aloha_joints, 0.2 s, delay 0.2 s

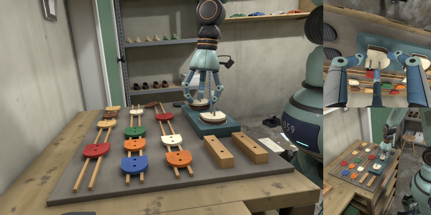R joints 15 9 136 20 19 -105, 338 -72 67, 16 4 -99, 30 95 9, 51, tips 0 -34 146, 31 17 146, -27 15 146. Torso joints 274. Base. Camera 525 537 229, -10 -96 -28, -99 12 -7
[0.256, 0.162, 2.380, 0.351, 0.336, -1.835, 0.36, 0.000, -0.034, 0.146, 0.031, 0.017, 0.146, -0.027, 0.015, 0.146, 0.274, 0.000, 0.000, 0.000]

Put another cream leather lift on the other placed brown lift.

[0.255, 0.188, 2.383, 0.378, 0.309, -1.862, 0.26, 0.001, -0.019, 0.142, 0.013, 0.002, 0.139, -0.017, 0.008, 0.142, 0.274, 0.000, 0.000, 0.000]
